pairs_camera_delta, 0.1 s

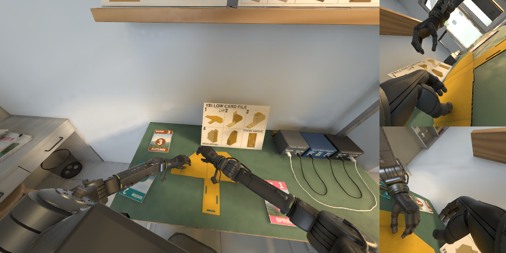R 57 159 674, -33 32 89, -54 -83 10, 24, tips 13 21 105, 18 58 105, 3 58 105, -10 58 102, -23 60 92. L -17 240 771, 54 45 71, -77 61 20, 23, tips 13 -22 104, 18 -57 105, 3 -58 105, -10 -58 102, -23 -60 92. Base. Head 22 44. Camera 734, 0 -71 -70

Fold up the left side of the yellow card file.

R: position x=+16 y=-8 z=-39 rotation rx=-0.1 ry=-0.3 rz=-0.1 grip=-1 thumb thumb_x=+0 thumb_y=+0 thumb_z=+0 index index_x=+0 index_y=+0 index_z=+0 middle middle_x=+0 middle_y=-1 middle_z=+0 ring ring_x=+0 ring_y=+0 ring_z=+0 little little_x=+0 little_y=+0 little_z=+0 | L: position x=+0 y=-9 z=-10 rotation rx=+0.1 ry=-0.1 rz=+0.1 grip=+21 thumb thumb_x=-2 thumb_y=+21 thumb_z=+1 index index_x=+0 index_y=+0 index_z=+0 middle middle_x=+0 middle_y=+1 middle_z=+0 ring ring_x=+0 ring_y=+0 ring_z=+0 little little_x=+0 little_y=+0 little_z=+0 | base forward=+0 left=+0 turn_left=+0.0
